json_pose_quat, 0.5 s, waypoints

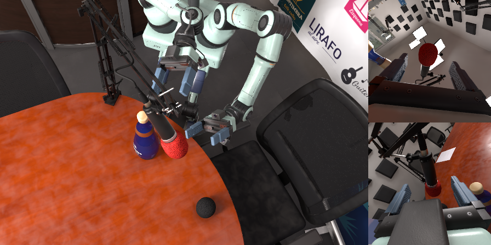R 483 120 436, 98 5 -20, -7 -83 -55, 94. L 512 238 274, 82 -43 36, 18 81 56, 94. Camera 938 283 1211, -43 -11 -90, -33 94 5
{"right": {"position": [0.483, 0.120, 0.436], "rotation": [0.202, -0.747, 0.208, -0.599], "gripper": 0.094}, "left": {"position": [0.512, 0.238, 0.274], "rotation": [0.823, 0.301, 0.477, 0.064], "gripper": 0.094}}

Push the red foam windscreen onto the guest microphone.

{"done": true}
